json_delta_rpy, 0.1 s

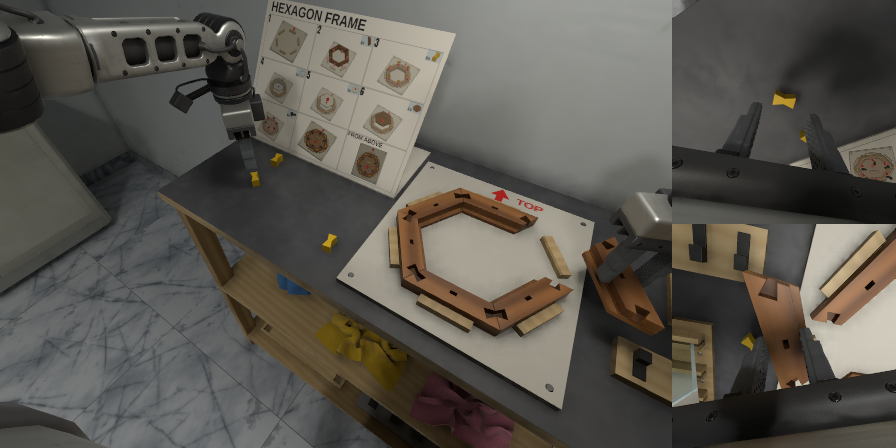R 434 -299 86, -1 0 -100, -8 100 0, 33. L 574 315 71, 0 0 -100, 85 52 0, 46. Base. Camera 116 19 443, 65 16 -74, 25 -97 0

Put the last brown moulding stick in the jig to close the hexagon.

{"right": {"position": {"x": 15.5, "y": 14.5, "z": -4.4}, "rotation": {"roll": 0.0, "pitch": -0.1, "yaw": 1.3}, "grip": 0.21}}
